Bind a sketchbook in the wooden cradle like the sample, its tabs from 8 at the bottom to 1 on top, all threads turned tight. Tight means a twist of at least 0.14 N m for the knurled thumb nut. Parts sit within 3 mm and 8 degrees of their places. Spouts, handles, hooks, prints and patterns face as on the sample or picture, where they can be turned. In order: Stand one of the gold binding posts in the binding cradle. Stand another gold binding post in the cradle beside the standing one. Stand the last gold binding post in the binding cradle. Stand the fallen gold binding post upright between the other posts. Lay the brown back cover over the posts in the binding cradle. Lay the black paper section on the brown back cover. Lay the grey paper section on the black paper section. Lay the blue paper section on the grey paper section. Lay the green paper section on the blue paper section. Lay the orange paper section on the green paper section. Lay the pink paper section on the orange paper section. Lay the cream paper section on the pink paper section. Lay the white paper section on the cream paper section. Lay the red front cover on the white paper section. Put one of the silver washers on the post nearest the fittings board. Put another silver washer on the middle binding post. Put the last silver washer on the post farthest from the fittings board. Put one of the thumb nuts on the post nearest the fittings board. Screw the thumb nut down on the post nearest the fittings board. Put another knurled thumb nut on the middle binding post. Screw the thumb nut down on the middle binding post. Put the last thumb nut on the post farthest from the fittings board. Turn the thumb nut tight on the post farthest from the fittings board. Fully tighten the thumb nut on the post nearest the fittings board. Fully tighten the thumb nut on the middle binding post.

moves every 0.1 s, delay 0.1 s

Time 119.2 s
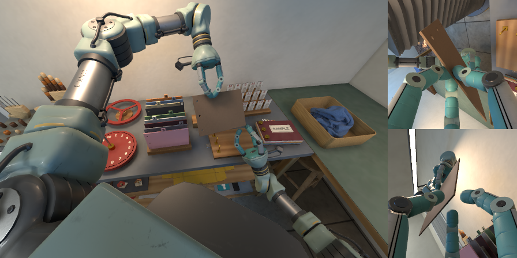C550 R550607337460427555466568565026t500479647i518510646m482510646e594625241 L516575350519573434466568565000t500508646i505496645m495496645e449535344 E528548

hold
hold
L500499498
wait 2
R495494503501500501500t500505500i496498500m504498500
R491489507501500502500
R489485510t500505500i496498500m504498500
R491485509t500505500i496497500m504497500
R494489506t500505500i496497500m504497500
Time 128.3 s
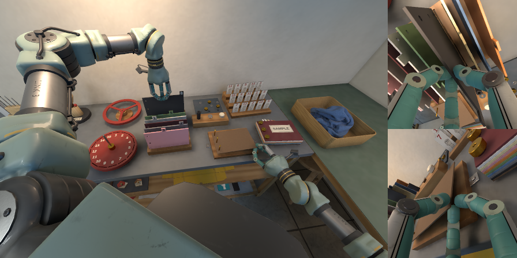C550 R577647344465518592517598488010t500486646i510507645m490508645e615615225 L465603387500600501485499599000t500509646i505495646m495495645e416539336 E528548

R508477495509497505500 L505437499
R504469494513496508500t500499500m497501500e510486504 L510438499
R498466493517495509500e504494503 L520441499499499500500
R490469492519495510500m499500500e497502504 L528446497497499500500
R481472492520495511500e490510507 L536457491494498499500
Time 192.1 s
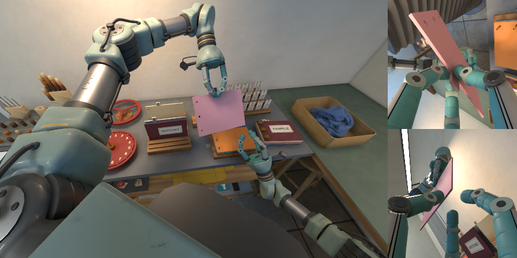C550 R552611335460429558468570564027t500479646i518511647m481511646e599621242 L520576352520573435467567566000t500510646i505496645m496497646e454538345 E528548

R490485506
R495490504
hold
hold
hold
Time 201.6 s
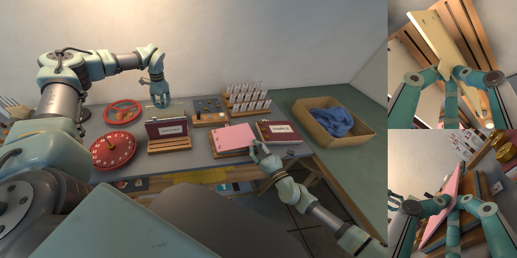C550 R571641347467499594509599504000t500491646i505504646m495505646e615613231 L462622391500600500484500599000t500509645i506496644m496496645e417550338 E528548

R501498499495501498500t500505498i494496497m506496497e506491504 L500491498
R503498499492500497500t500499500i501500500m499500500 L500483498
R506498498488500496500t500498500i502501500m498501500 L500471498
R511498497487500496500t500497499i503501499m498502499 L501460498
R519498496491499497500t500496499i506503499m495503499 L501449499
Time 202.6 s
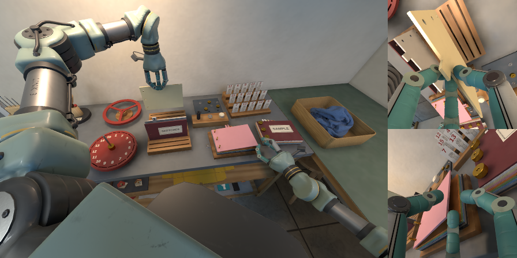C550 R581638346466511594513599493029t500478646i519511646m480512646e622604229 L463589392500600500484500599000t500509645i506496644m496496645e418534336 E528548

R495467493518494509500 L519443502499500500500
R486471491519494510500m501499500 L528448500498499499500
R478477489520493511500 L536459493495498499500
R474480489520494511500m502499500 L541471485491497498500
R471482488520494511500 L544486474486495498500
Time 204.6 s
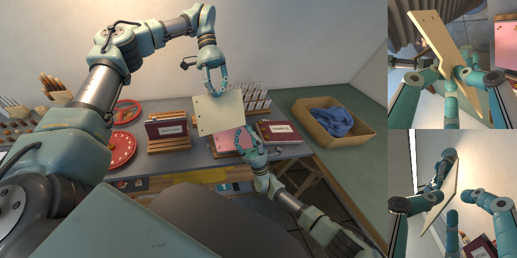C550 R549607337460427556466568565027t500478646i519511647m482511647e598619246 L520576351520573435466568566000t500509645i506496644m496496645e454539345 E528548

R500499499
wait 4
R496493504503500500500t500504501i495497500m505497500
R493488509504500500500 L500499497
R491484512504500500500t500504500m506497499
R491485510t500506500i495497500m506497500
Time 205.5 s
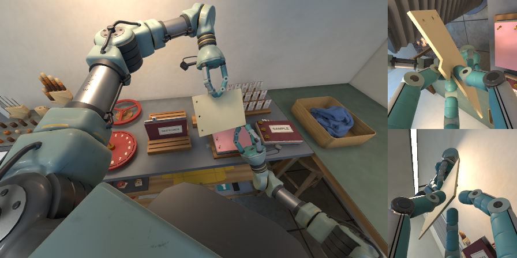C550 R548605339460425553466566567019t500482647i515509647m485508647e596619248 L520576352520573435466567566000t500509645i506496644m496496645e454539345 E528548

R494488506t500506500i495497500m505497500
R497492503t500505500i495497500m505497500
Rt500506500i495497500m506497500
Rt500502499i495497499m506497499
Ri498499499m504497499 L500499498
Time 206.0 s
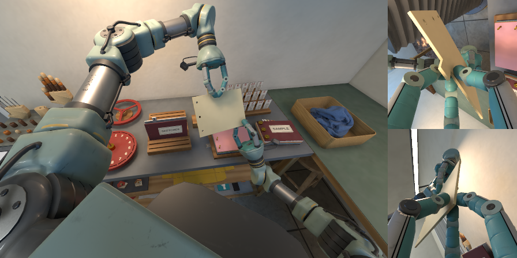C550 R546602342460425553466565568006t500488647i509506648m492506648e595618251 L520576351520573435466567566000t500509645i506496644m496496645e454539345 E528548

Rt500512493i486491490m513491490
Rt500523486i475485479m524484479
R500498498t500530480i468481469m531480468
Rm530481470
Rt500527481
Rm530481470 Lt500486492i484510488m517511487
R501500497 L500499497t500501500i499500500m501500500
R501501497t500526482 L500498498t500501500i501499500m499499500
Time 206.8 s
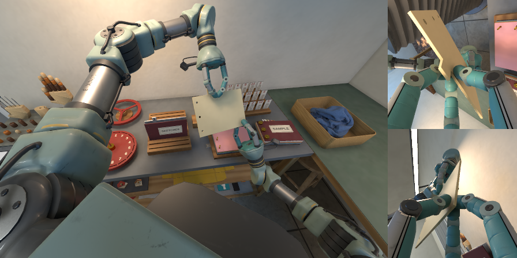C550 R546602342460425553466565568000t500491646i506504645m496504645e595618251 L520576351520573435466567566000t500510646i506496644m496496645e454539345 E528548

R501502496 L499496500t500502500i502499500m498499500
R502503496499501500500 L496493504501500500500t500502499i503499499m497499499
R504504497497501499500 L491491508503501500500t500506499i505497500m493496499
R508508499493502498500 L483494510506502501500t500507500i506497501m492496501
R514512501488503497500 L472501511510504502500t500505501i506497502m492497502
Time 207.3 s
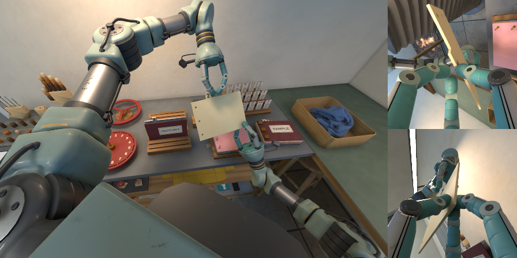C550 R547604341460426555467567567000t500491646i506504645m496505645e595618249 L518575354519574436467566567011t500516646i510493645m490493645e454538345 E528548

R519518502483504496500 L462509510515505502500
R521521502480505495500 L453518509519507503500i503499501
R522523502479505494500 L448522508521507504500
R522523502479505494500 L445525507522508504500
R522523503479505494500 L445526507523508504500
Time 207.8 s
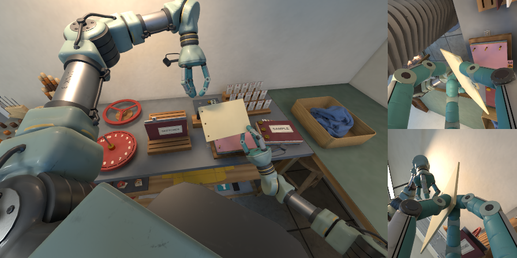C550 R555613343460446574476584549000t500491646i506504645m496505645e605616242 L500581359512588454471547583021t500519647i516491646m484491647e440535343 E528548

R522523503479505495500 L445526507523508504500
R522523503479505495500 L446526507523508504500
R523524502479505495500i469482471 L446527507522508504500
R523523503479505494500 L451529506520507503500
R522524503480505494500 L458531505517506503500
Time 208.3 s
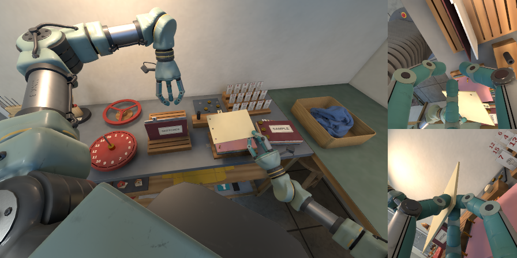C550 R566626346464477590487597519000t500491646i506504645m496505645e615611234 L475595364502599487480513597022t500519647i516491646m484491647e413539335 E528548

R518523502482504495500 L469533503513504502500
R514523501486503497500 L481533502508503502500
R508521500491502498500 L491529501505502501500
R505516500 L497522500
R502510499 L499514499
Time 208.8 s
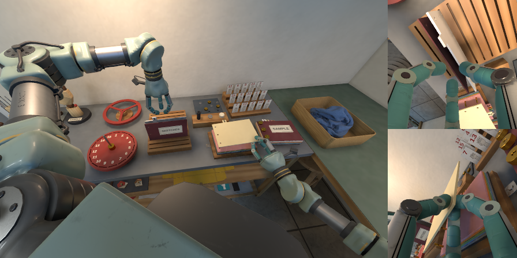C550 R571635347467497594493600501000t500491646i506504645m496505645e617610231 L467607366500600500485500599022t500519647i516491646m484491647e406545331 E528548

hold
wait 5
L501498499
hold
hold
R499496500 L501503499t500498499i498501499m503502498
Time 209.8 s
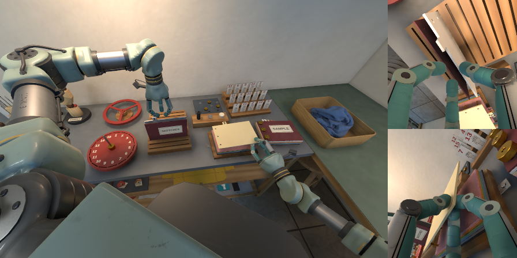C550 R572637347467497594493600500000t500491646i506504645m496505645e617610232 L466610366500600500485500599022t500519647i516491646m484491647e405546331 E528548

R498494500500501499500 L501510499t500492497i491505496m510506495
R498493500500501497500 L500517499t500498499i497502499m504502498
R498496499500500495500 L500521500t500493497i491505495m509505495
R499499499 L500518499t500502502i503498503m496498503
R499502499501500497500 L500513500t500498499i497502499m502501499
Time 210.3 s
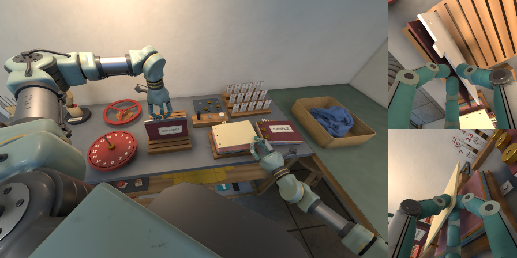C550 R571636347467499594497600500000t500491646i506504645m496505645e616611231 L466617367500600500485500599006t500513644i509495643m492495643e405549332 E528548

R500505499 L500506501t500494497i492505496m507504496
R500506498 L500501503t500502501i503498501m496498502
R500508498 L500499501i506497503m493496504e505497503
R499508499500500500500 L500497499m493495504
R499505499 L500500497
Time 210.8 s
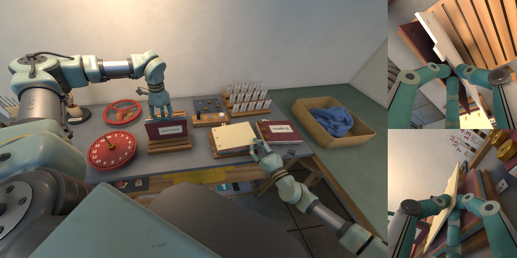C550 R571640347467499595499600501000t500491646i506504645m496505645e615612232 L466619368500600500485500599014t500516646i513493646m487493646e406549332 E528548

L501503498
L500507498
L500508499
R500499499
hold
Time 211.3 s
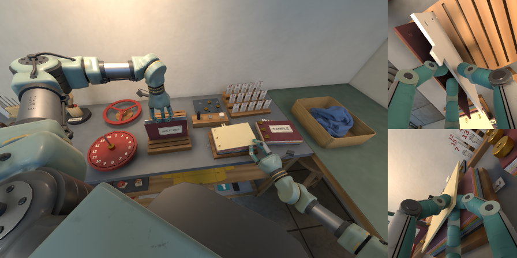C550 R571641347467499595499600501000t500491646i506504645m496505645e615612232 L466622367500600500485500599016t500516646i514492646m486492646e406551332 E528548

hold
hold
R500498498 Lt500498500i498501500m502501500
R501498497 Lt500496500i496502500m504502500
R501498498 Lt500496500
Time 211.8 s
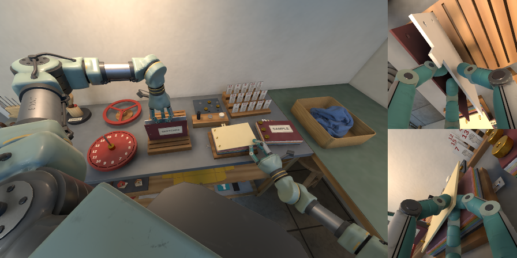C550 R571641347467499595499600501000t500491646i506504645m496505645e615612232 L466622367500600500485500599013t500515646i513493647m487492646e406551332 E528548

R501498500 Lt500496500i496502500m504503500
R499498501 Lt500496500i496502500m504503500
R498498501 Lt500501500i495503500m504503500
R498498498 Lt500501500i495503500m500501500
R499498496 Li495504499
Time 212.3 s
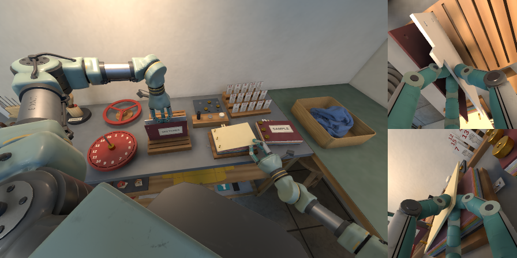C550 R571641347467499595499600501000t500491646i506504645m496505645e615612232 L466622367500600500485500599005t500513647i508495647m492495647e406551332 E528548

R500498497500500499500 Lt500488494i487508491m513508491
R500498499500500498500 Lt500477487i476514479m526515480
R500497500 Lt500470480i469519468m534519469
R500497500501500498500 Lt500472481
R500497499 Li470518470
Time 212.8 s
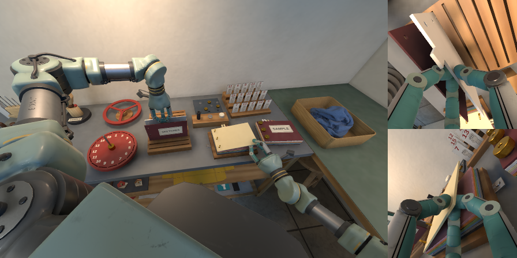C550 R571641347467500595501600500000t500491646i506504645m496505645e615612232 L466622367500600500485500599000t500510646i504497645m494496645e406551332 E528548

Lm531518471
hold
hold
R501498499496501499500t500514492i483490488m517489487 L500494498
R502498499492501497500t500500499i499500500m501500500 L501489498
R505498498489500496500t500498500i501501500m499501500e507494496 L504480499
